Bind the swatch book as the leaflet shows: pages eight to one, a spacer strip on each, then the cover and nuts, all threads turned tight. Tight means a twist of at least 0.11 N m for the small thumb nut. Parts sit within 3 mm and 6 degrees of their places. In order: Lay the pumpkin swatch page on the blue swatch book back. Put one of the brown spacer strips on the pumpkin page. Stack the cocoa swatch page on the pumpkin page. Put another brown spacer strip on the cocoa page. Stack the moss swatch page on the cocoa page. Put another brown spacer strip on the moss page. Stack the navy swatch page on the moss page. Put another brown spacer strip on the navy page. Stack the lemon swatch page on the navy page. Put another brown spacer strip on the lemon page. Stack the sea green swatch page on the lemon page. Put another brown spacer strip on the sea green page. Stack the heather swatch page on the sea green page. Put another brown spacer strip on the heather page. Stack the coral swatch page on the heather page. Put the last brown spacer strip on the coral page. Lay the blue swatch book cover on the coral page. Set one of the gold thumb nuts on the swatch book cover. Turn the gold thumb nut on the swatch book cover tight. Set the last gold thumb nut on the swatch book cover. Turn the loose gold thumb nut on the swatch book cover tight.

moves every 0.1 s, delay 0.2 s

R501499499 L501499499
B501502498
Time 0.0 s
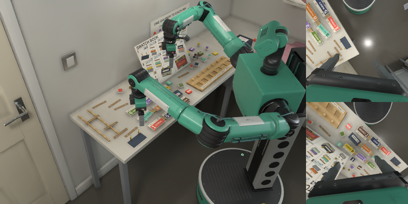C543 R521743601499600500511500401110e576703675 L484744492500600499511499401110e553702430

B505508491
B510515482
B515523473
B520530465
B525536457
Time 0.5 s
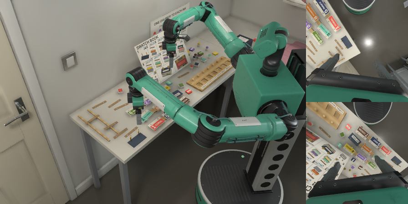C543 R522743601499600500505500400110e580703672 L477743495500600499504499400110e545702429

B529541450
B532545445
B535549440
B538553436
B539555433
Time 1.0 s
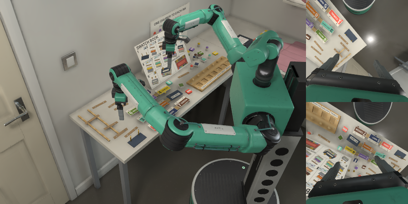C543 R522743601499600500486500401110e593703659 L459743504500600499486499401110e511702427

B539555433
B540555432
B540554434
B538552437
B535550440
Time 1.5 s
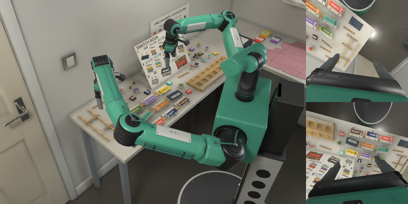C543 R523743599499600500459500409110e607703638 L436744524500600499459499409110e468702435

B531545445
B528541450
B525536457
B520529465
B515522473
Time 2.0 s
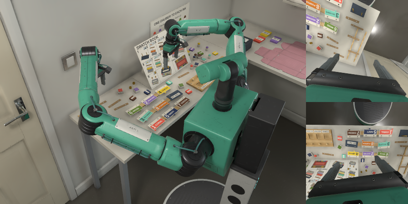C543 R523743598500600500442500418110e614703619 L423744541500600499442499418110e437702448

B510515482
L503498499 B505508491
hold
hold
hold
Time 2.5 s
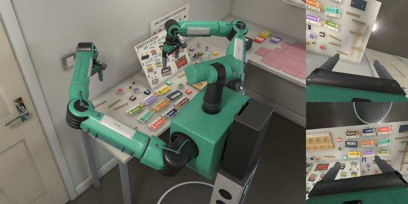C543 R524743598499600500439500421110e615703613 L421743546500600499439499421110e428702453

hold
hold
hold
hold
R502500498 L502500499
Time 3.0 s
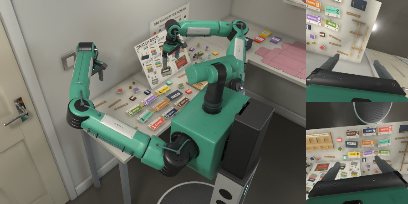C543 R524743598500600500439500421110e615703613 L421744546500600499439499421110e428702453

R506506498 L508503502
R512515499 L516506505
R520526499 L527511510500501500500
R526534499 L536516514500502500500
R530539499 L541519516
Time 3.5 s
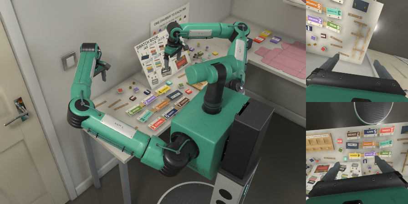C543 R529750598499600500439500421110e620708614 L428747549500600499438499421110e428703456

R530541499 L543520516500501500500
R529541499e529526493 L543522517501502499500
R528541499e528524491 L541522516501502499500
R527540498e528523489 L541523516
R526538498 L542524516500502500500e513508526
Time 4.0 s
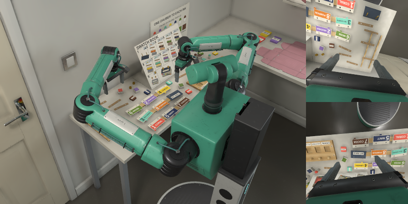C543 R546776599500600500439500421110e637724610 L453760560500600500436500423110e432707467

R520529499 L541524516
R513520499 L541524516
R506509499 L539525515501502500500
L539526515
L540527515500502499500
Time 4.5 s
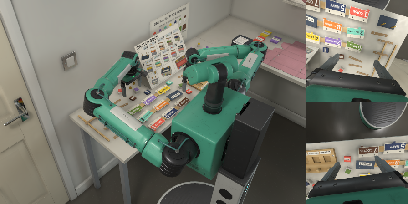C543 R554788599500600500439500421110e647732605 L476774569499600500433499426110e440712481

L540528516
L539528516501501500500
L539527515501502500500
L537527514
L534526513500502500500
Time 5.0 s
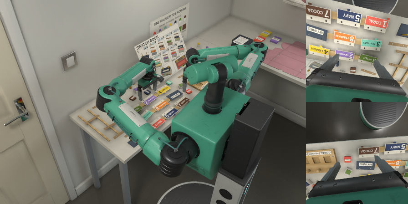C543 R554788599500600500439500421110e647732605 L498790578500600500431500428110e451721496

L526520510
L517513506
R500499498 L509506502
hold
hold
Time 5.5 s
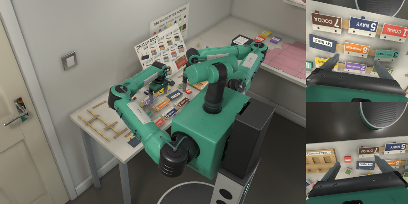C543 R554788599500600500439500421110e647732606 L508799583500600499430500429110e460727504

hold
hold
L500499498e502496501
R501498498 L500498497e500497499
hold
hold
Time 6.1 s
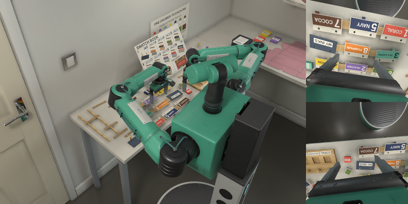C543 R554788598500600500439500421110e647732605 L508799582500600500430500429110e460726503

hold
L501508500
L502517500501501500500
L502521500
L500521500
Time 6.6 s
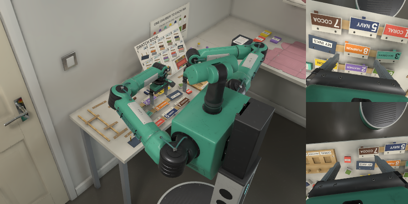C543 R554788599500600500439500421110e647732605 L508804583500600500429500429110e460728504

L500519500500500500500
L500515499
L500509498
hold
hold
